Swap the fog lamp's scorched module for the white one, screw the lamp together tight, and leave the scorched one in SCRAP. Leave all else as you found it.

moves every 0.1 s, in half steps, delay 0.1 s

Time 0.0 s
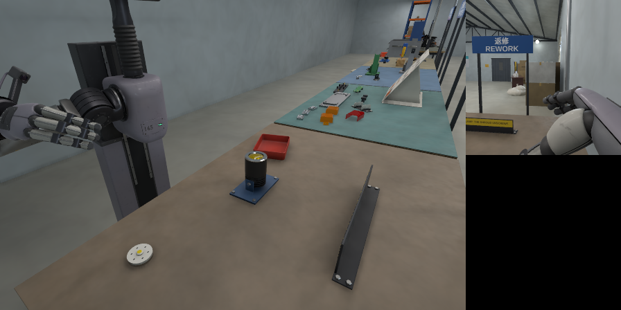C527 R446533338579551534556462427081t513490603i518589604m503590605r489590602e347557380

R501500501
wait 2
Re497494503
R501500501e496488507
Re494484508
Re493480510
Re493478510
Re494476511
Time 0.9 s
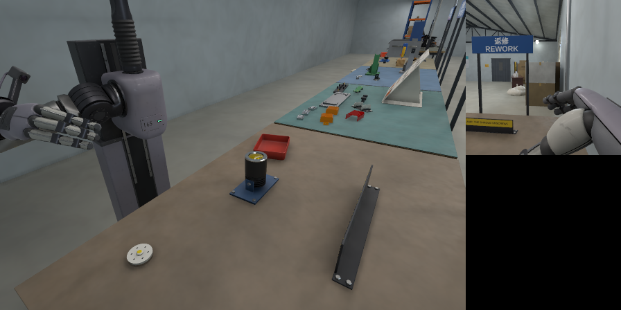C527 R446533338579551534556462426081t513490603i518589604m503590605r489590602e346554381

Re493472513
Re493470513
Re493470513
Re493470513
Re496470513
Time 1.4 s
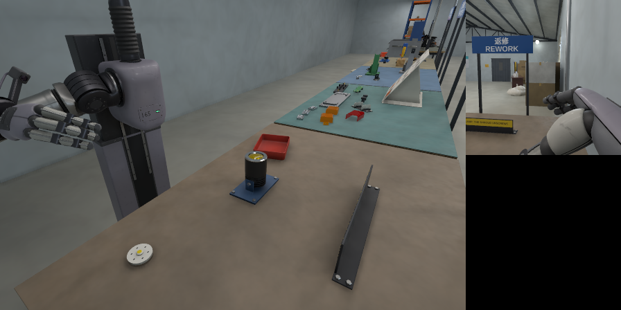C527 R446533338579550534556462426081t513490603i518589604m503590605r489590602e345549383

Re496466513
Re496464513
Re496464513
Re496464513
Re497466511
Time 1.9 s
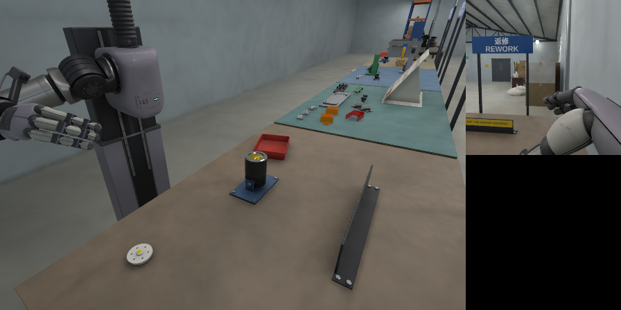C527 R446533338579550534556462427081t513490603i518589604m503590605r489590602e344541386

R501498501e498472510
Re499478507
hold
R501498501e500490503
hold
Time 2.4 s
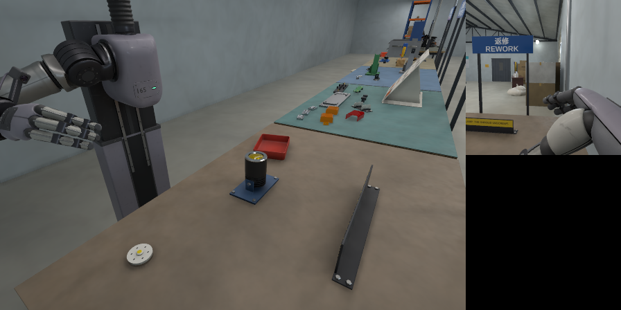C527 R446533338579551534556462427081t513490603i518589604m503590605r489590602e343537387

hold
hold
hold
B500500501
B501504509
B502511525
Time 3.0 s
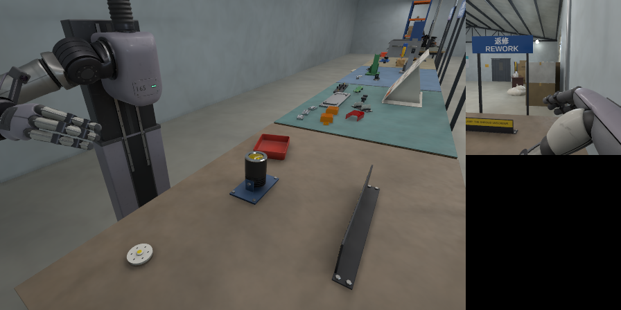C527 R446533339579550534556462427081t513490603i518589604m503590605r489590602e345536387

B504518543
B505524556
B506526561
B505524557
B504518545
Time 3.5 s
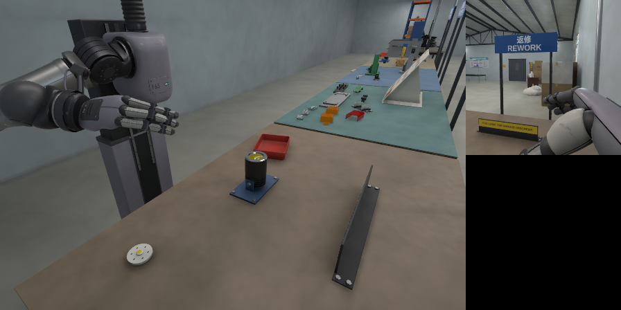C527 R478533354572551548568462438081t513490603i518589604m503590605r489590602e371536384

B502511527
hold
hold
hold
hold
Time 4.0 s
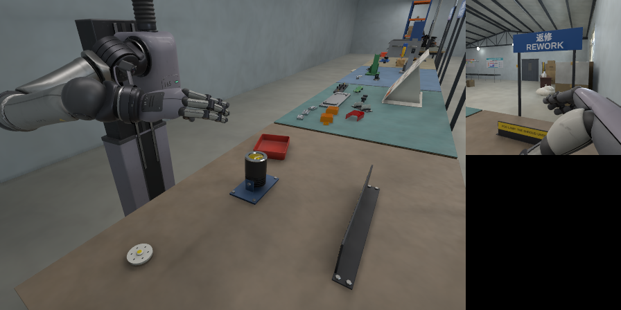C527 R489533361569550552572462442081t513490603i518589604m503590605r489590602e377536384

hold
hold
hold
hold
R537496486500502500500
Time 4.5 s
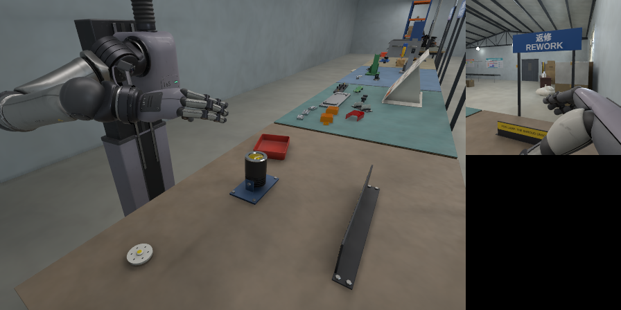C527 R489532361569551552572462442081t513490603i518589604m503590605r489590602e377536384

R572494474499504501500
R599492464497508503500
R604492463496512504500
R604492460494520506500e583352450
R611494456493530510500e601352463
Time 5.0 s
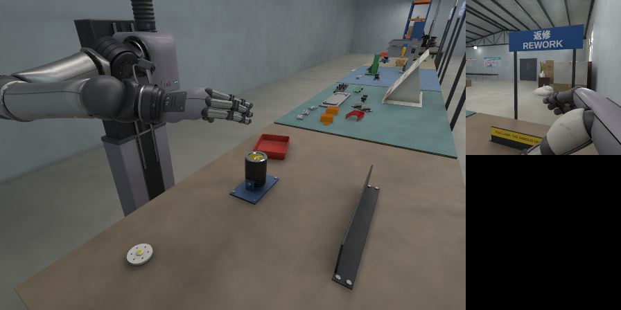C527 R504531356570551550571462441081t513490603i518589604m503590605r489590602e389518373

R623500460494538514500
R629504472494542517500
R619506481493546518500
R599504493493548518500
R579504498493550518500
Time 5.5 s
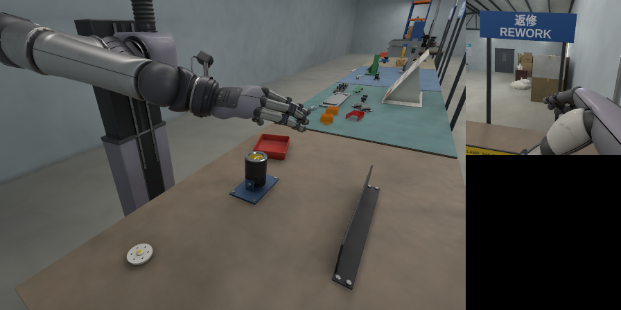C527 R526532348574561529557466425081t513490603i518589604m503590605r489590602e413494371

R565504503493550518500
R552506508496550518500
R542508512497550520500
R535508516497550520500
R528508520500550520500
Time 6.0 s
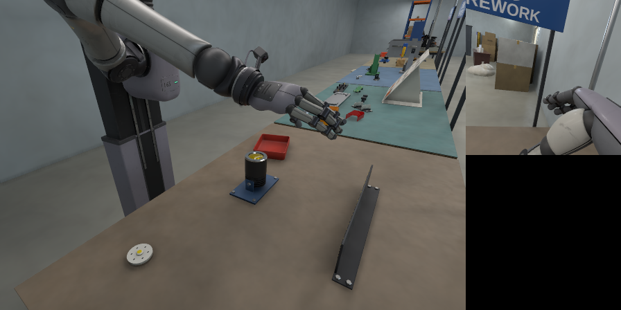C527 R538534348571571503534470411081t513490603i518589604m503590605r489590602e438475384

R522510523500550520500
R517512526503550520500
R514514528504548518500
R510514533507548518500e570502569
R505516534507548518500e556512549
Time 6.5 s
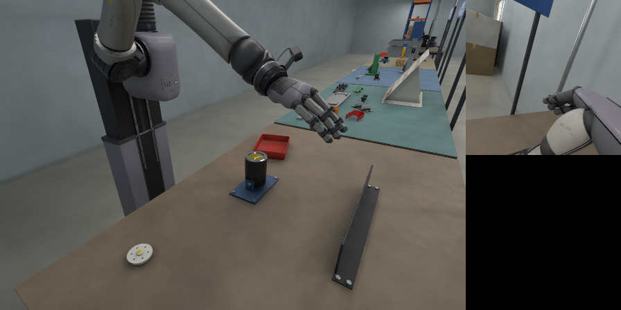C527 R542537351558579481506473404081t513490603i518589604m503590605r489590602e457469403

R500516537510550518500
R495520538511550517500
R494518540511550517500
R491520540513548516500
R487520541514548514500
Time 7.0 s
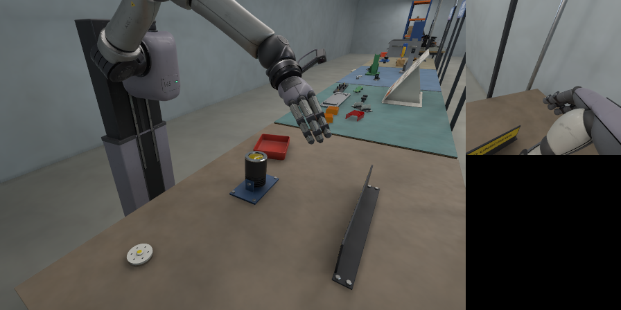C527 R542541357540587470476478406081t513490603i518589604m503590605r489590602e466474409

R485520542514548514500
R483518542515548513500
R480520542515548513500
R476520544517548511500
R474520545518548510500
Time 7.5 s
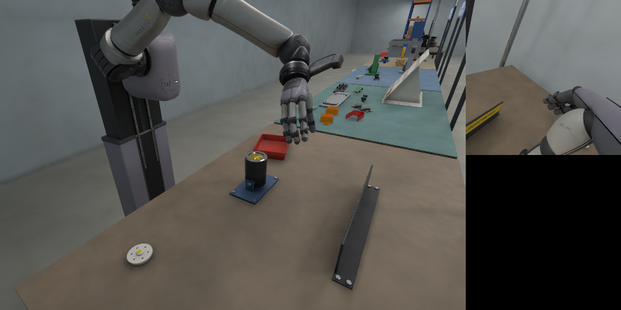C527 R538545365521593469448484416081t513490603i518589604m503590605r489590602e473481412

R471520545518548510500
R471520545518548507500
R468520545518548507500
R466522548518548504500
R463522548520548503500
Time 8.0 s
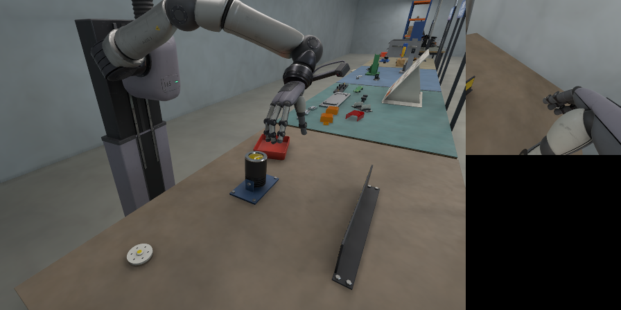C527 R532549373506597476424489436081t513490603i518589604m503590605r489590602e477488412

R460522548520550503500
R458522549521550502500
R457522550520548500500
R457522550518548499500
R454522550520548497500
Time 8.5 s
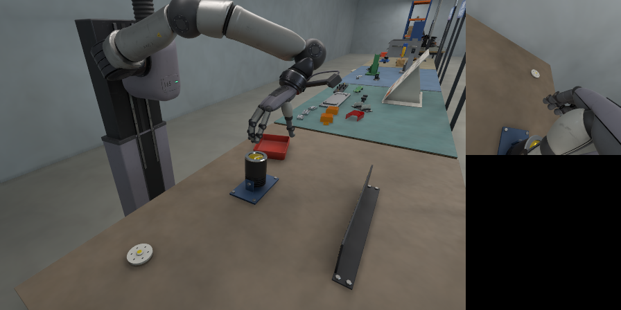C527 R524554383499599489407495464081t513490603i518589604m503590605r489590602e476490409

R454520548517546497500
R460516542516538496500
R473510529510526499500
hold
R494500508
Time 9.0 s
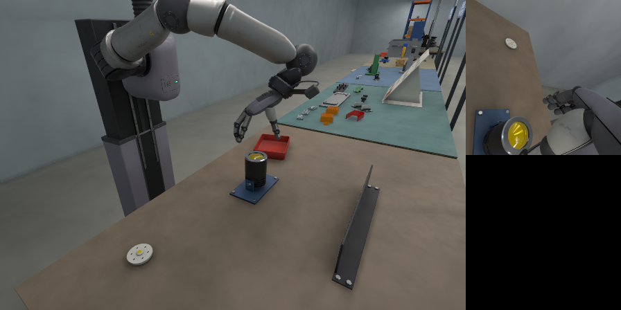C527 R517558391500600499401500489081t513490603i518589604m503590605r489590602e472488405

hold
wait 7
Rr500497501
Ri501500500m501500500r500480500
Ri502500500r501451484
Rm502500500r502450462
